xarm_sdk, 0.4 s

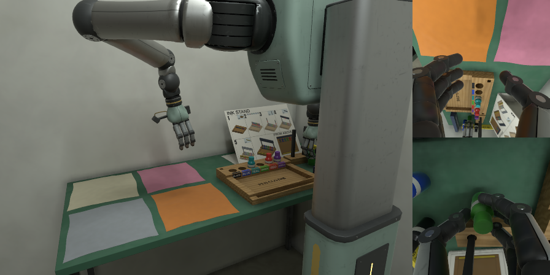R 391 -413 62, 0 0 -100, 0 100 0, 28, tips 0 -22 144, 23 5 146, 0 23 147, -23 4 145. L 445 224 214, 0 -17 -98, 100 -2 0, 54, tips 0 37 145, 23 -35 147, 0 -35 146, -23 -35 146. Base. Camera -478 554 490, 88 -41 -26, -43 -90 -3
right.set_servo_cartesian([391.3, -413.2, 62.5, 179.9, -0.2, 179.8])
right.set_gripper_position(190)
right.move_thumb(0.0, -22.5, 144.0)
right.move_index(23.0, 4.8, 145.5)
right.move_middle(0.0, 23.5, 146.8)
right.move_ring(-23.0, 3.9, 145.3)
left.set_servo_cartesian([445.1, 224.2, 213.7, 180.0, 9.9, 89.0])
left.set_gripper_position(366)
left.move_thumb(0.0, 37.1, 144.9)
left.move_index(23.0, -35.3, 146.6)
left.move_middle(0.0, -35.0, 146.4)
left.move_ring(-23.0, -34.8, 146.3)
base.move(0.0, 0.0, 0.0)

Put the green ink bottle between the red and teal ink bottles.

right.set_servo_cartesian([387.0, -406.0, 119.1, 179.9, -0.2, 181.3])
right.set_gripper_position(87)
right.move_thumb(0.0, -8.2, 139.2)
right.move_index(23.0, -0.2, 143.5)
right.move_middle(0.0, 10.6, 142.8)
right.move_ring(-23.0, -0.4, 143.1)
left.set_servo_cartesian([444.9, 224.4, 213.7, 180.0, 9.9, 89.0])
left.set_gripper_position(361)
left.move_thumb(0.0, 36.7, 144.9)
left.move_index(23.0, -35.2, 146.3)
left.move_middle(0.0, -34.6, 146.4)
left.move_ring(-23.0, -34.7, 146.4)
base.move(-0.1, 0.1, 0.0)
